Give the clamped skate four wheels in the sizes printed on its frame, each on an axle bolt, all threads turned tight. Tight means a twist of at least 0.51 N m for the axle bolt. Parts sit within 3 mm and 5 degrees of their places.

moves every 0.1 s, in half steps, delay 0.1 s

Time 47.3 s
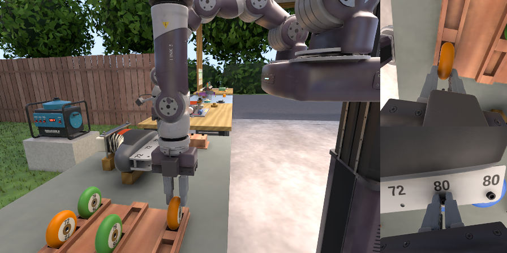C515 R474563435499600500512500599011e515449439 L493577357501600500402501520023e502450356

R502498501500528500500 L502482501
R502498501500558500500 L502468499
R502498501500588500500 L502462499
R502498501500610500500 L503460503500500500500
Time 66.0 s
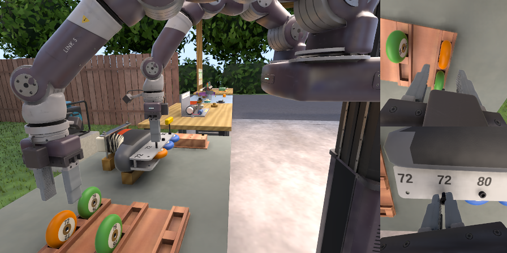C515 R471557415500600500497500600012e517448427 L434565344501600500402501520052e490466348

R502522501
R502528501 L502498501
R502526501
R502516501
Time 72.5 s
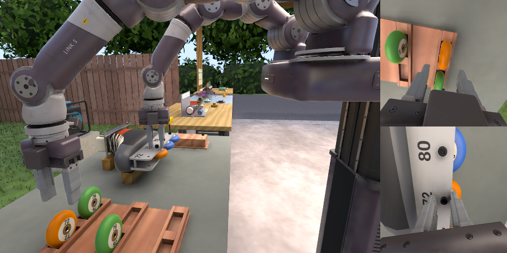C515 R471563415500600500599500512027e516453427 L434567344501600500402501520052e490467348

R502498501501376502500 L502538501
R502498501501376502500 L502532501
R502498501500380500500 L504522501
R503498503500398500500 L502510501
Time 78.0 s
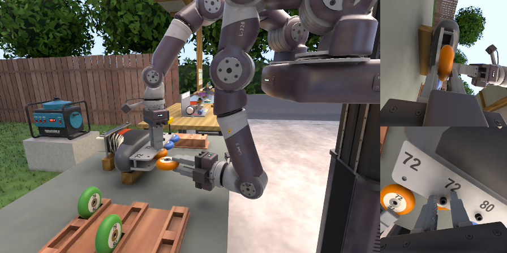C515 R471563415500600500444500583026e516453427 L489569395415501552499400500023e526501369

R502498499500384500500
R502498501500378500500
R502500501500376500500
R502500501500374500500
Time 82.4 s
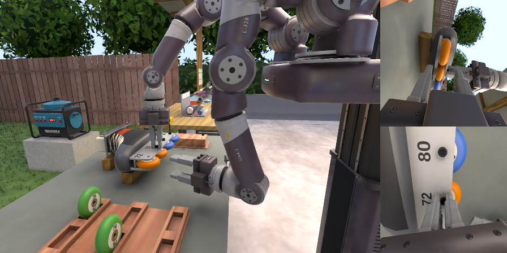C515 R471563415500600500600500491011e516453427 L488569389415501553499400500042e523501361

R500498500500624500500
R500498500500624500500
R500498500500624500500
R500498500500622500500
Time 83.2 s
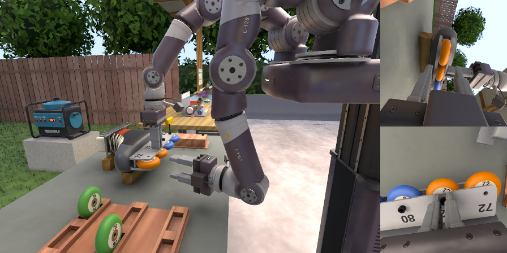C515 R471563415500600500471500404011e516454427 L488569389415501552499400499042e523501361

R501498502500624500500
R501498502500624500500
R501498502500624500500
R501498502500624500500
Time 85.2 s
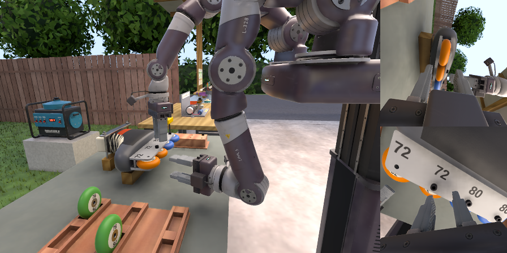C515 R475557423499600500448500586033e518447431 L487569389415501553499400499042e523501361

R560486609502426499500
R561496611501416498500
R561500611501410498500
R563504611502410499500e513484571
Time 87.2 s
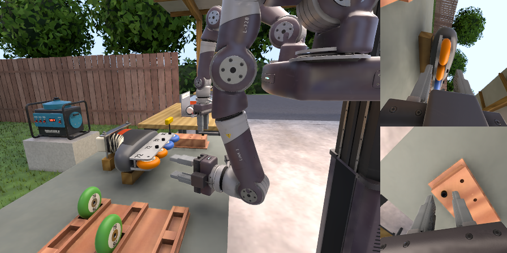C515 R515572500500600500439500421033e533448487 L488569389415501552499400500042e524501361

L501498498
R499498498
hold
R501498498 L501500498
hold
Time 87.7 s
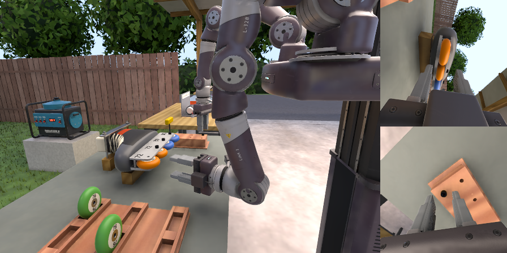C515 R515572500500600500439500421033e533448487 L488569389415501552499400500042e523501360

R502502499
R502516499
R501528498
R501532498
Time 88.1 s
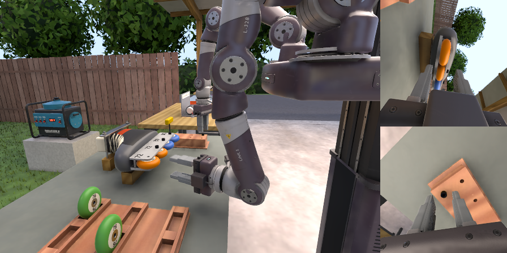C515 R515574500500600500439500421033e533449487 L488569389415501552499400500042e523501360

R502526499
R504514499
R502502499502500501467
hold
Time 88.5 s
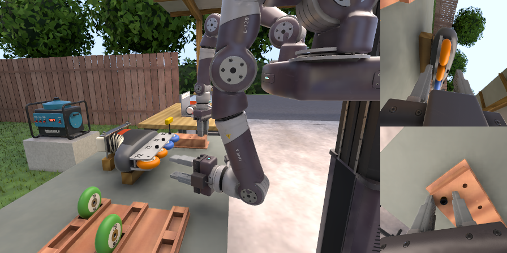C515 R515579500500600500439500421033e532454488 L488569389415501552499400500042e524501360

hold
hold
R501494498
R501472498
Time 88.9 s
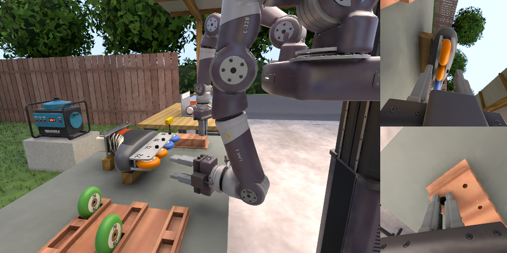C515 R515579500499600501439500421012e531454488 L488569389415501552499400500042e524501360

R501446498
R501426498
R499420490499496498500
R484418461499478498500
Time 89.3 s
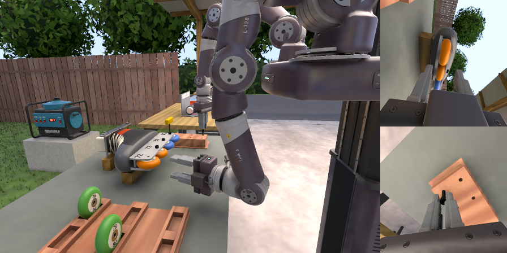C515 R515568500499600501439500421012e533446486 L488569389415501552499400500042e524501360

R468424430500454500500
R460440410498424501500
R456456403498398499500
R458468404498386499500
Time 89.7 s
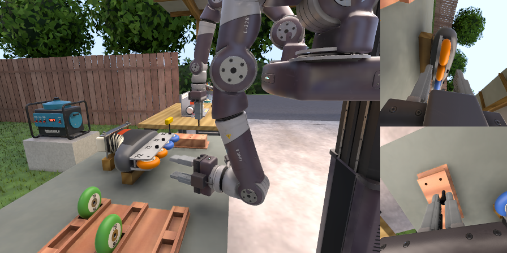C515 R509554486499600501475501403012e533432475 L488569389415501552499400500042e524501360

R457474406498380501500
R460480410498380501500
R460482408500378500500
R460484408500378500500
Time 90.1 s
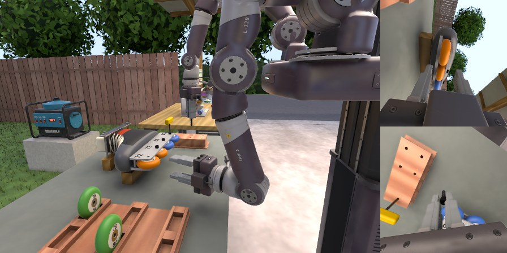C515 R500549467499600501556501417012e530428461 L488569389415501552499400500042e524501360

R457486406498378501500
R457488406498380499500
R458490408498380501500
R460492408498378501500
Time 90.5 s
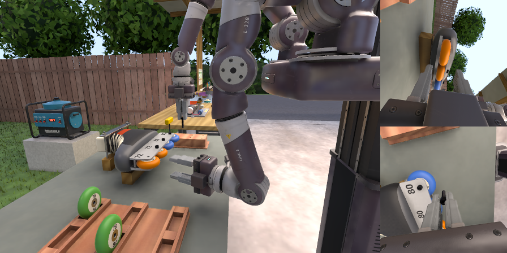C515 R491546448500600501599500488012e527428448 L488569389415501552499400500042e524501360

R460492408498378501500
R460494408498380501500
R457496406498380501500
R457498406498380501500
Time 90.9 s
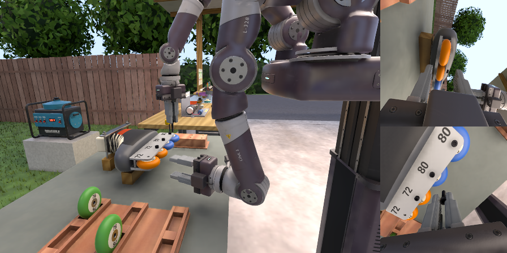C515 R482545429500600500573500568012e525431437 L488569389415501552499400500042e524501360

R457500404498382501500
R454502397498394501500
R453506393498410501500
R460512408499440502500
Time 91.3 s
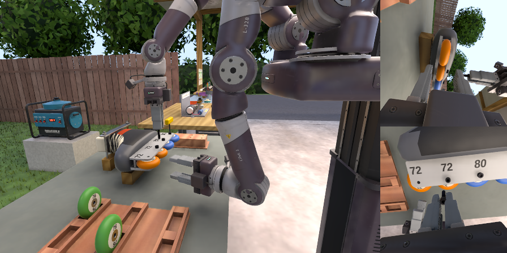C515 R473545408501600501504499600012e521439425 L488569389415501552499400500042e524501360

R471516431499470502500
R485510463498490501500
R497504489498496501500
hold
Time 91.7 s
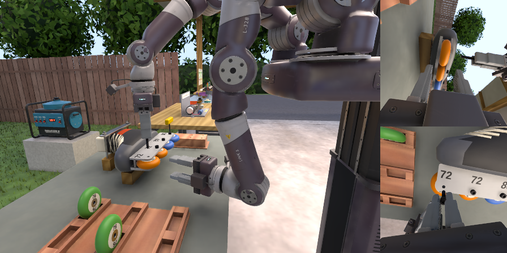C515 R467548396500600500483500599012e519448417 L488569389415501552499400499042e524501360

hold
hold
R502498499
R502504499
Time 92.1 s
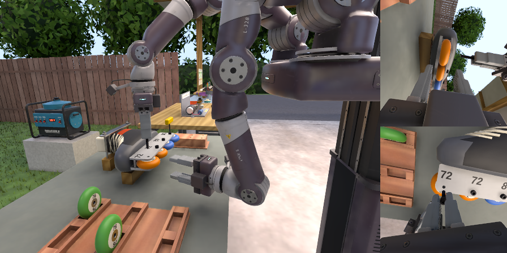C515 R467548396500600500482500598012e519448417 L488569389415501552499400499042e524501360

R501516502
R501524502
R501522502499502502500
R502518501
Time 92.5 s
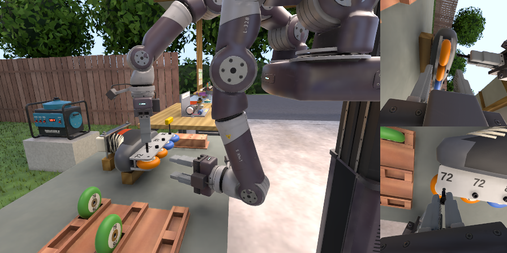C515 R467552396500600500483500598012e518451417 L488569389415501552499400499042e524501360

R502516501
R502516501
R502516501
R502516501
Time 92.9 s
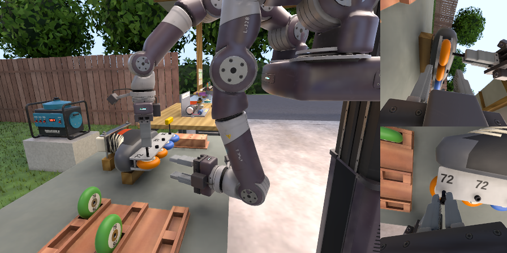C515 R467555396499600500483500599012e518453417 L488569389415501552499400499042e524501360

hold
hold
R502498501
R502480501
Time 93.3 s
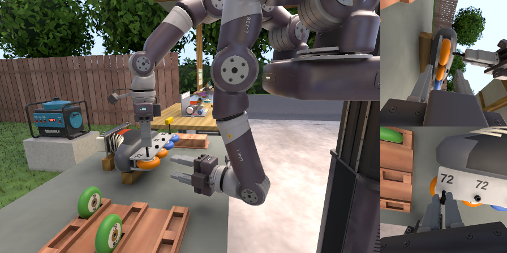C515 R467555396499600500483500599012e518454417 L488569389415501552499400499042e524501360

R502464501
R505458503
R507472502
hold
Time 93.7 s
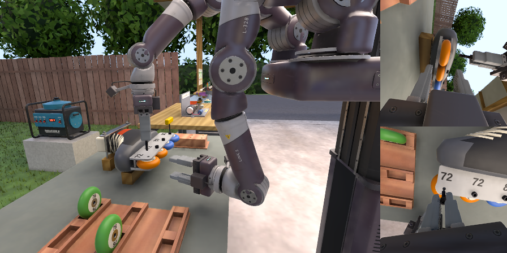C515 R467549396499600500483500599012e519449417 L488569389415501552499400499042e523501360

hold
hold
hold
hold
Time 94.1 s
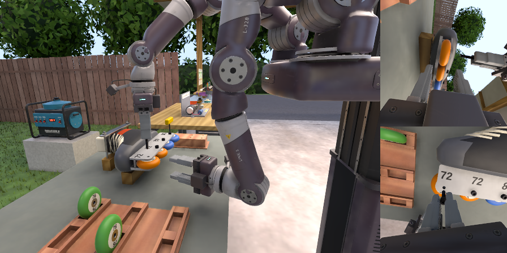C515 R467548396499600500483500599012e519448417 L488569389415501552499400499042e524501360

R503496503
hold
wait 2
R502510501
R502522501
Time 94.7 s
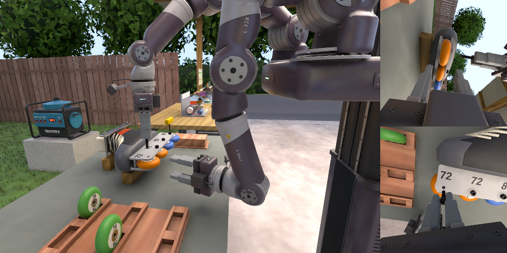C515 R467548397499600500483500599012e519448418 L488569389415501552499400499042e524501360

R502526501
R502520501
R502516501
R502516501
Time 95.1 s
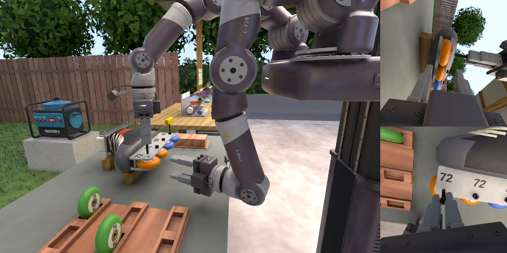C515 R467553397499600500483500599012e518452417 L488569389415501552499400499042e524501360

R502516501
R502514501
R502508501
hold
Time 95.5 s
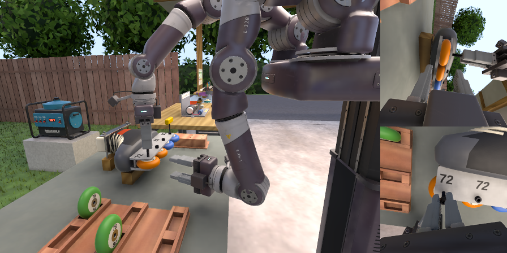C515 R467557397499600500483500599012e518454417 L488569389415501552499400499042e524501360

hold
hold
R502510501
R502524501
R502530501
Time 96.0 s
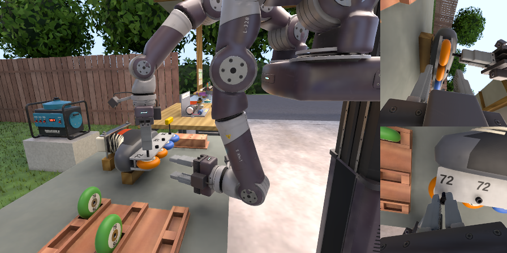C515 R467558397499600500483500599012e517455417 L488569389415501552499400499042e524501360

R502526501
R502514501
R502504501500504500500
R501502502500528500500
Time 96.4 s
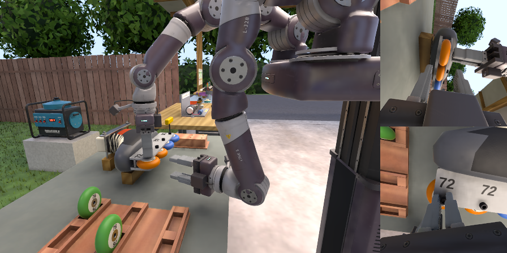C515 R467563397499600500483500599012e517460417 L488569389415501552499400499042e524501360

R501502502500556500500
R501502502500588500500
R502502501500612500500
R502502501500622500500
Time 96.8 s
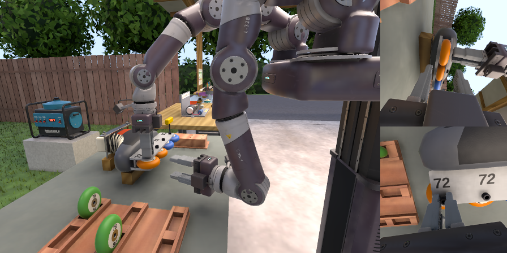C515 R467563397500600500520500598012e517460417 L488569389415501552499400499042e524501360

R502502501500624500500
R502502501500626500500
R502502501500626500500
R502502501500624500500
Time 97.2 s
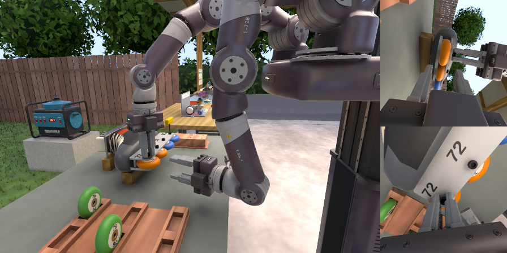C515 R467563397499600500588501547012e517460417 L488569389415501552499400499042e524501360

R502502501500624500500
R502502501500624500500
R502502501500624500500
R502502501500624500500
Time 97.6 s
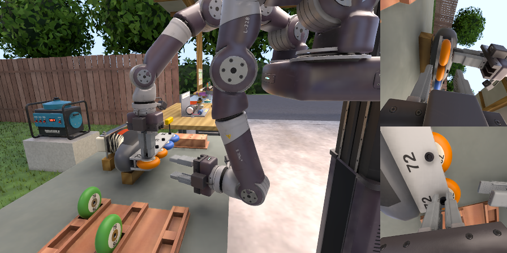C515 R467563397499600500592501461012e517460416 L488569389415501552499400499042e524501360

R502502501500626500500
R502502501500626500500
R502502501500626500500
R502502501500624500500
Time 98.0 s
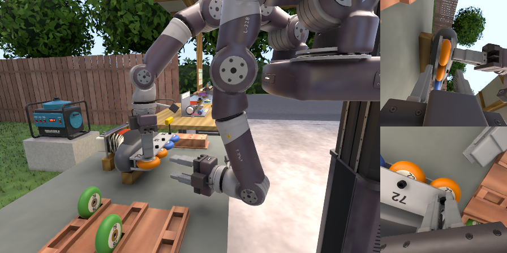C515 R467563397500600500528500404012e517460416 L488569389415501552499400499042e524501360

R502502501500624500500
R502502501500624500500
R502502501500624500500
R502502501500624500500
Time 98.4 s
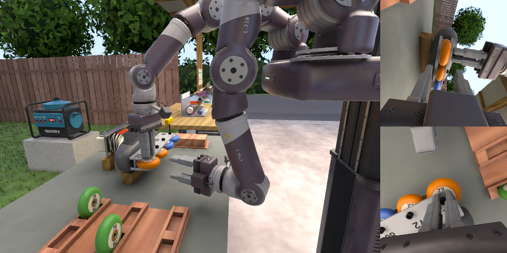C515 R467563397500600500443500418012e517460417 L488569389415501552499400499042e524501360

R502502501500626500500
R502502501500626500500
R502502501500626500500
R502502501500624500500
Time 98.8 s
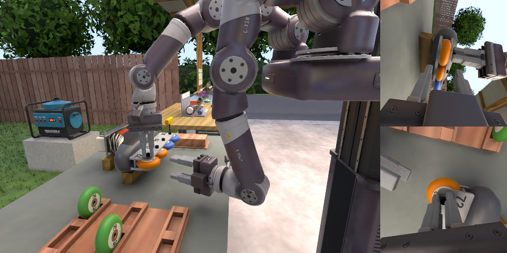C515 R467563397500600500400500493012e517460417 L488569389415501552499400499042e524501360

R502502501500622500500
R502502501500604500500
R502502501500582500500
R502502501500548500500
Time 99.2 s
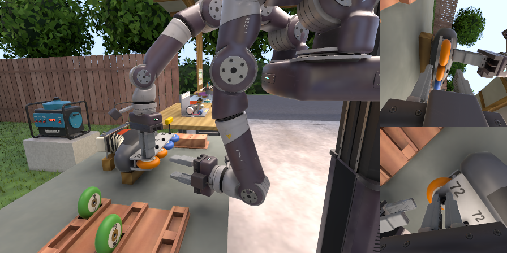C515 R467563397500600500427500569012e517460417 L488569389415501552499400499042e524501360

hold
hold
hold
R502502501500500500515
